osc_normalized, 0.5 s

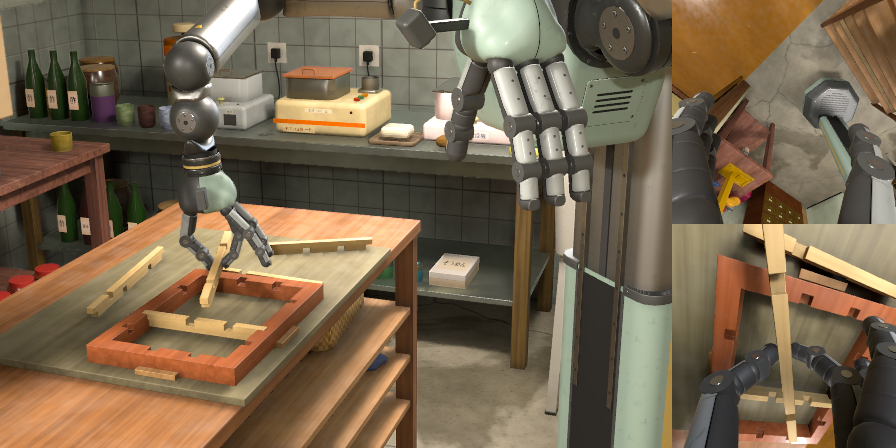R 489 -268 90, -8 4 -100, -91 40 9, 7, tips 0 -13 144, 23 80 144, 0 12 146, -23 80 144. L 453 510 424, 0 0 -100, 0 -100 0, 126, tips 0 76 145, 23 -74 147, 0 -74 147, -23 -74 147. Base. Camera 874 1174 628, -36 -88 -31, -92 39 -2

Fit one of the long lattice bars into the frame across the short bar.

[0.233, 0.380, -0.049, -0.024, -0.012, -0.468, 1.00, 0.000, 0.000, 0.000, 0.000, -0.017, 0.007, 0.000, 0.000, 0.000, 0.000, -0.017, 0.007, 0.001, 0.003, -0.001, 0.000, 0.000, 0.000, -1.00, 0.000, 0.000, 0.000, 0.000, 0.000, 0.000, 0.000, 0.000, 0.000, 0.000, 0.000, 0.000, 0.000, 0.000, 0.000]
